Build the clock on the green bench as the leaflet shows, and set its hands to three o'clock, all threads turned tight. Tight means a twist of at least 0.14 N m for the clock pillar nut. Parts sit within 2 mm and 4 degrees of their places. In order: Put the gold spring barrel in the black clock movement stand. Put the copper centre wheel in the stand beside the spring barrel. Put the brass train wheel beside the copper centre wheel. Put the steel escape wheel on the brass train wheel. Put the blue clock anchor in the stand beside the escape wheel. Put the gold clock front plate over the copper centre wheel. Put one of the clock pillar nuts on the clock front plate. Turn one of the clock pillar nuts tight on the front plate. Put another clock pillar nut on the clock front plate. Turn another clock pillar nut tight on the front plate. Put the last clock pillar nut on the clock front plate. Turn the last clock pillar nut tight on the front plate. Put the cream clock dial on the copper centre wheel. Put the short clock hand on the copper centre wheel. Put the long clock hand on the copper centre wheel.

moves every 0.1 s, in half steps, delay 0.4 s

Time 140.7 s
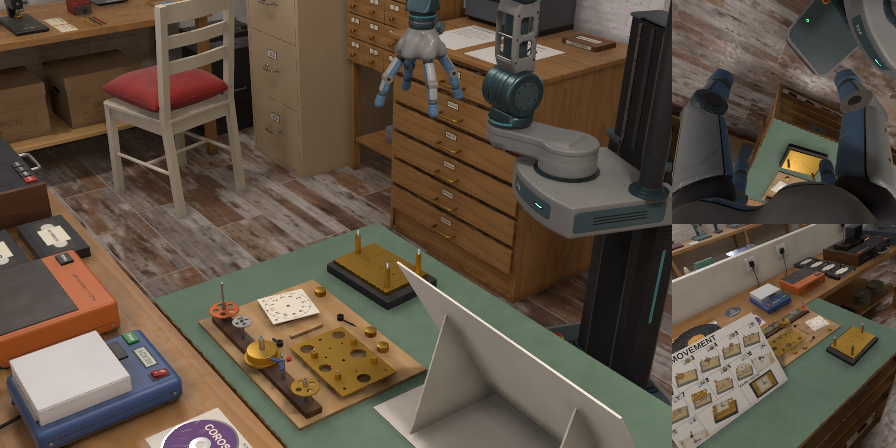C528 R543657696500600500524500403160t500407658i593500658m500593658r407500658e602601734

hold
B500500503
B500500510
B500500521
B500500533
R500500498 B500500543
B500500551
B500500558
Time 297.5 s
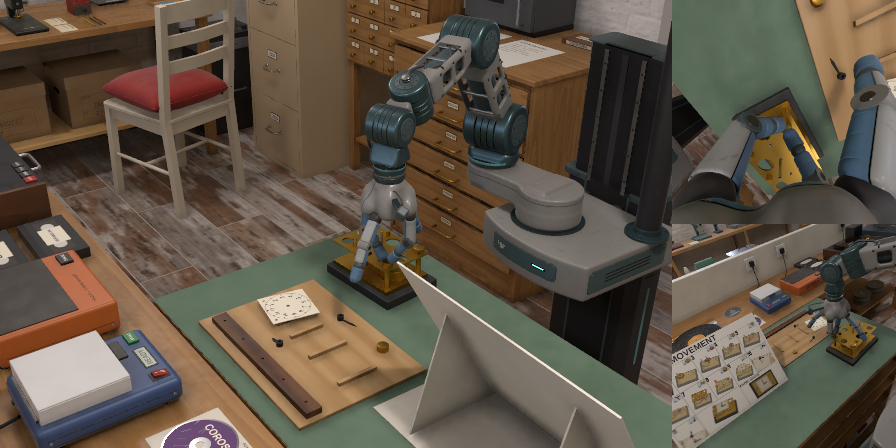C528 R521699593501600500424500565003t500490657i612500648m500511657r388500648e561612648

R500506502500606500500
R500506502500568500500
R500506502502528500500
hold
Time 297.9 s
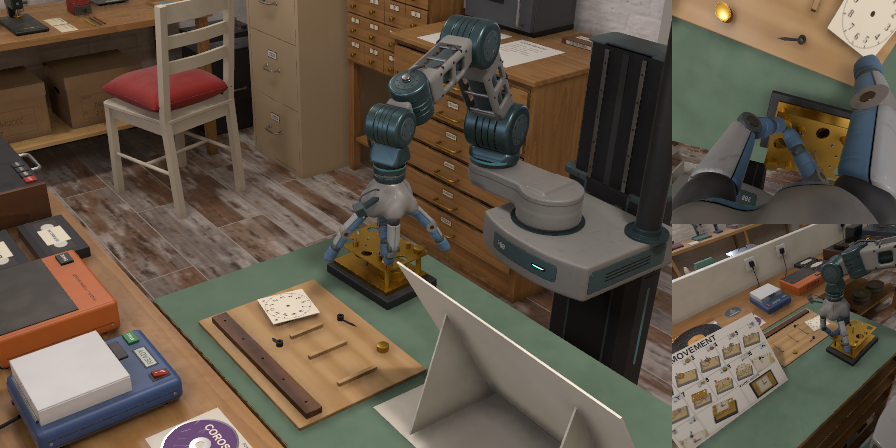C528 R520699593500600499495501600003t500490657i612500648m500511657r388500648e562612648

hold
R500500502m500496498
R500496502500492500500t500502499i503500498m500498499r497500498
R500496502500456500500t500499500i508500495m500501500r492500495
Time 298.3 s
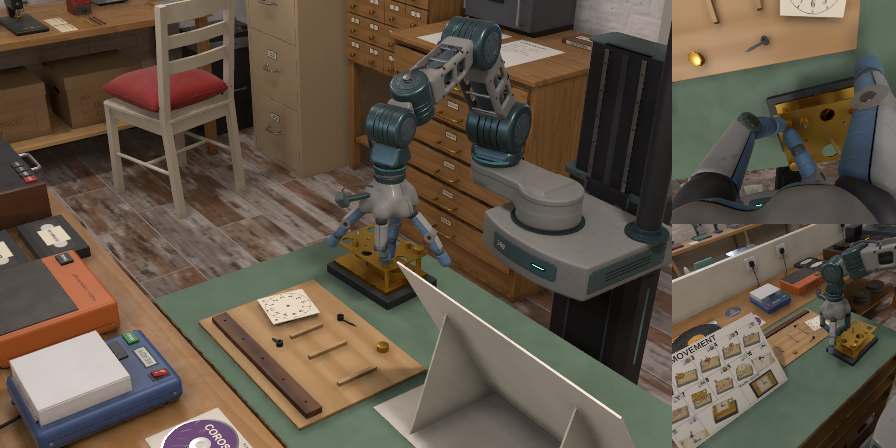C528 R520699593500600500534500594003t500490657i612500648m500511657r388500648e562613648

R500496502500414500500t500497500i509500493m500503500r490500493
R500498500500392500500t500496500i509500492r491500492
R500500498500388500500t500497500e498502498
R500500500502388500500
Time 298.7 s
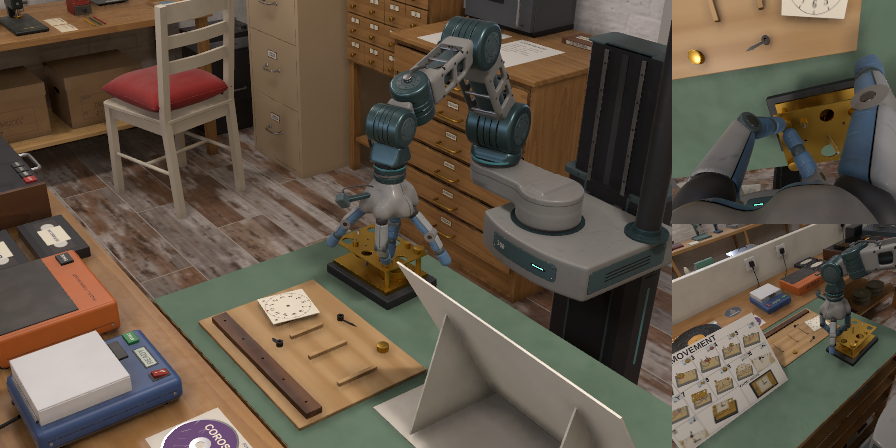C528 R520699593500600500529500596003t500489658i613500647m500511657r387500647e562613648

R500500500502388500500
R500500500500388500500
R500500500500388500500
R500500500500388500500e500502500
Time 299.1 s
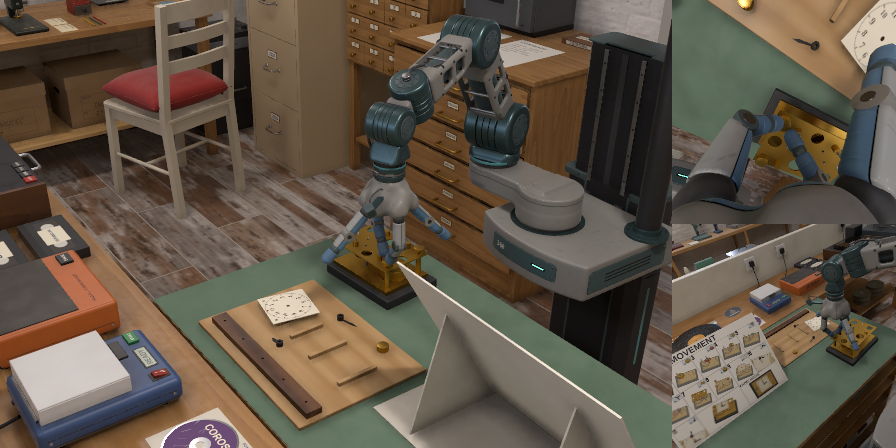C528 R520699593500600500455500589009t500486657i623500639m500514657r377500639e562612648

R500500498500388500500
R500500500500388500500
R500500500500388500500
R500500500502388500500
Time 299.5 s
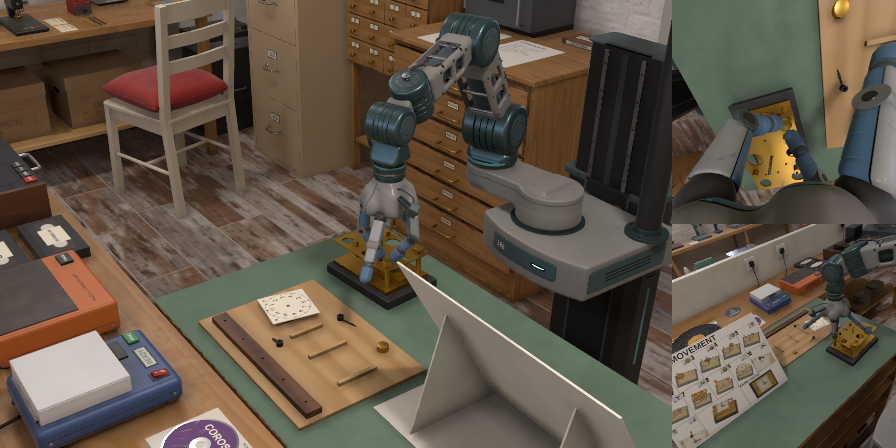C528 R520699593500600500404500528009t500486657i624500638m500514657r376500638e562611648

R500500500502388500500
R500500500500388500500e500500500
R500500500500388500500
R502500500500388502500
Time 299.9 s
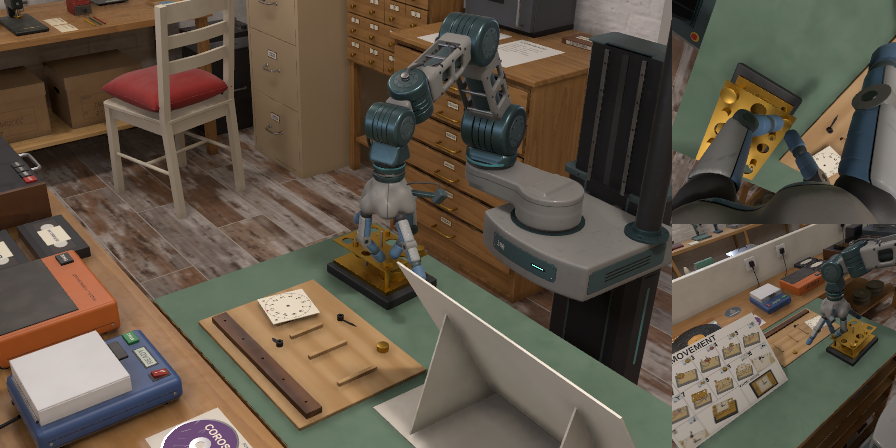C528 R520699593500600500414500449009t500486657i624500638m500514657r376500638e561611648

R500500498500388502500
R500500500502388500500e504504500
R500500500502388500500
R500500500500388500500
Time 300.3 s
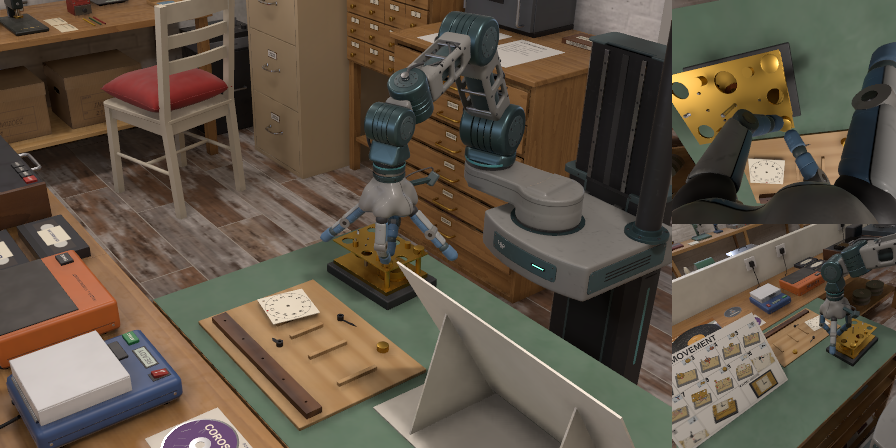C528 R520698593500600500479500402009t500486657i624500638m500514657r376500638e561611648

R500500500500388500500
R500500502500388502500
R500500500500388502500
R500500500500388500500
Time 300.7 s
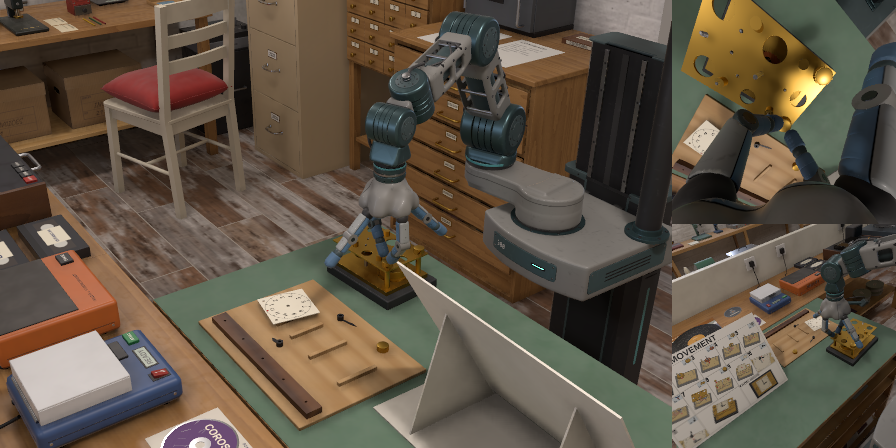C528 R521699593500600500557500418009t500486657i624500638m500514657r376500638e561611648

R500500500500388500500e500504500
R500500500500388500500
R500500500500396502500
R500504498500434502500
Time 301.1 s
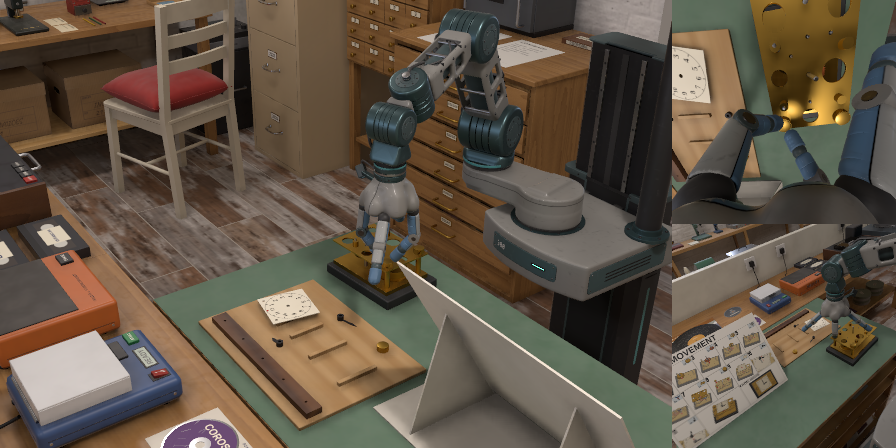C528 R520699593500600500599500485009t500486657i624500638m500514657r376500638e561609648

R500508500t500505500m500496500
R500506500500500500500
R500502500500516500500t500505500m500496500
R500504500500552500500t500506500m500495500
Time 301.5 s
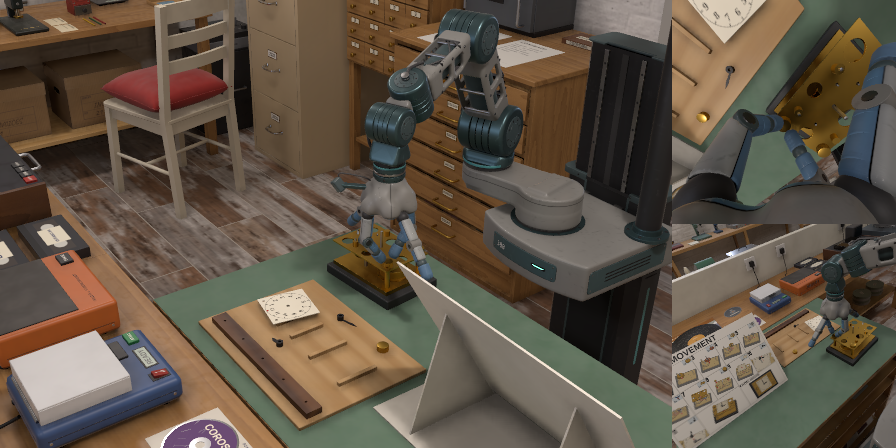C528 R520699593500600500582500558009t500486657i624500638m500514657r376500638e561609648

R500504500500590500500t500502499m500497499
R500506500500610498500t500503497i498500502m500495497r502500502
R500506500500614498500i496500504r504500504e500508498
R500506500500614498500t500503498i495500504r505500504
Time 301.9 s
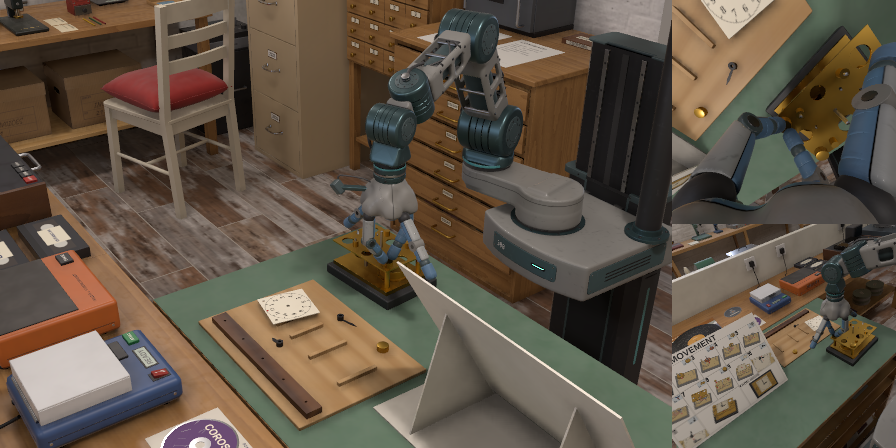C528 R520699593499600499584501555002t500490658i624500638m500511658r376500638e561609648

R500504500500614500500i496500504r504500504
R500504500500614500500
R500504500500614500500i495500504r505500503
R500504500500612498500i498500502r502500502e498508498
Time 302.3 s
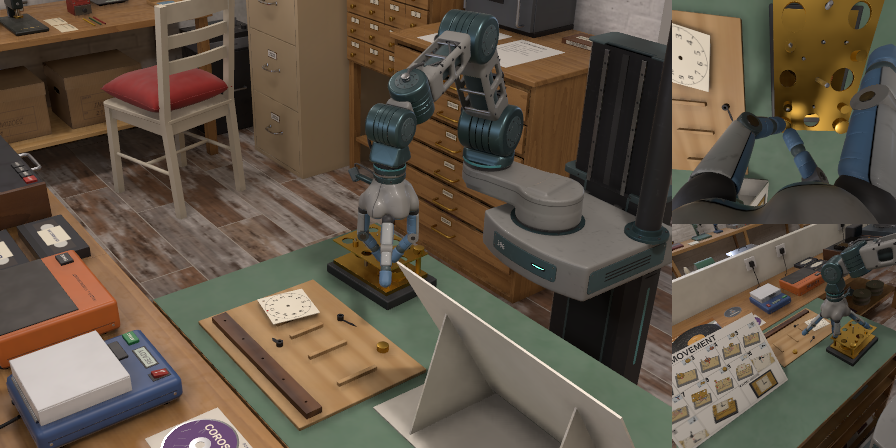C528 R520699593500600500598500481003t500490657i621500641m500511657r379500641e561610648

R500504500500612498500r502500502
R500504500500614500500r504500503
R500506500500614500500r501500501
R498506500500614500500e502508500
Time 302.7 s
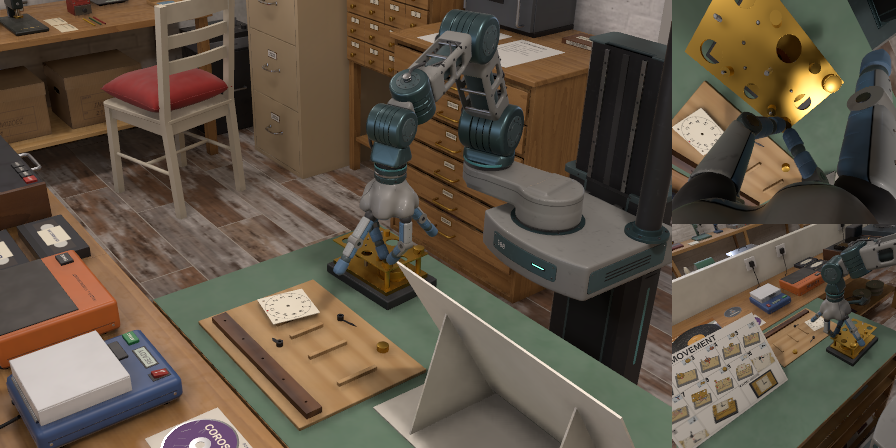C528 R520699593499600500554500416003t500490657i617500645m500511657r384500645e561610648

R498506500498614498500
R498506500498614500500r498500499
R500506500500614500500
R500506500500614500500
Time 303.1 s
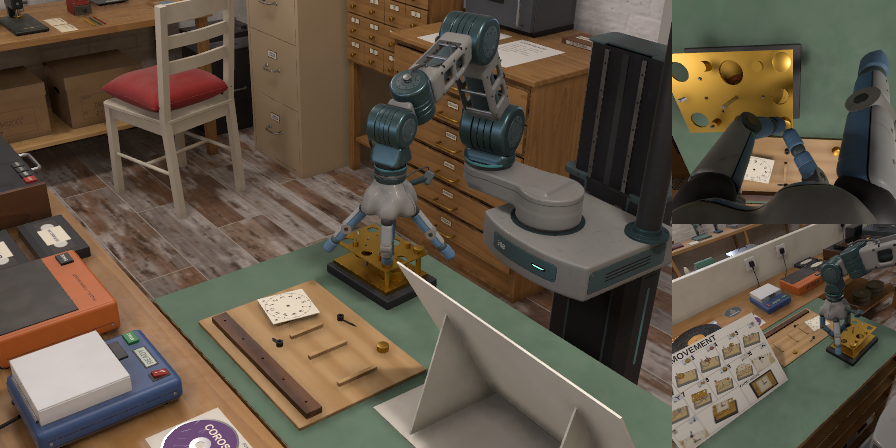C528 R521699593500600500476500403003t500490657i617500645m500511657r386500646e561610648

R498506500498614498500
R498506500498614500500e502506502
R498506500500612500500
R498506500500614500500
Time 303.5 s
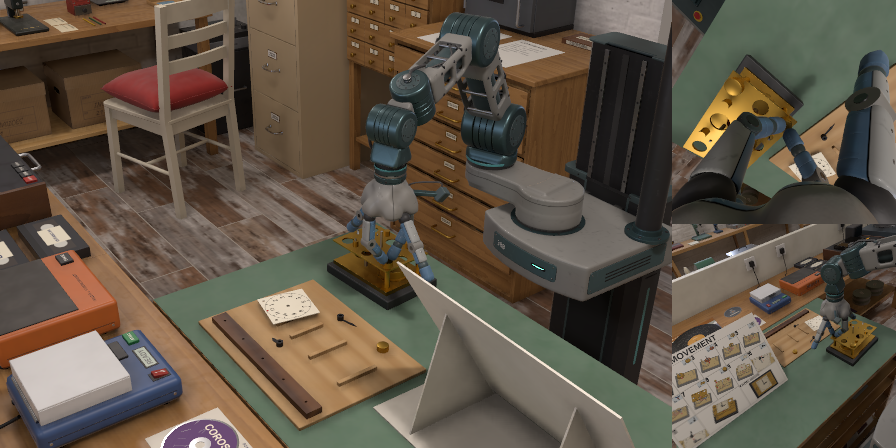C528 R521699593500600501413500451003t500490657i617500645m500511657r384500645e561611648

R498506500500614500500
R498506502500614500500e504506502
R498506502500614500500
R498506502500614500500
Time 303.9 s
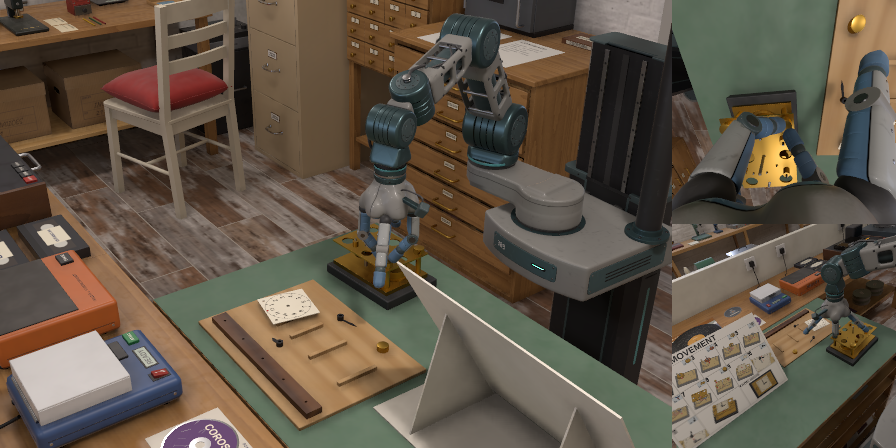C528 R521699593500600500404500529003t500490657i617500645m500511657r384500645e561612648

R498506502500614500500
R500506502500614500500e506508503
R500506502500606500500
R500506502500568500500
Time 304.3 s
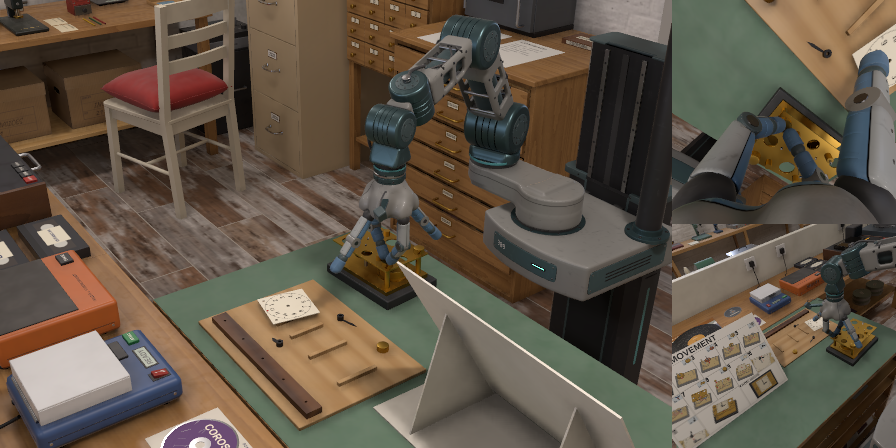C528 R521699593500600500455500590003t500490657i617500645m500511657r384500645e562612648

R500506502500528500500
hold
hold
R500502502m500496498r499500499
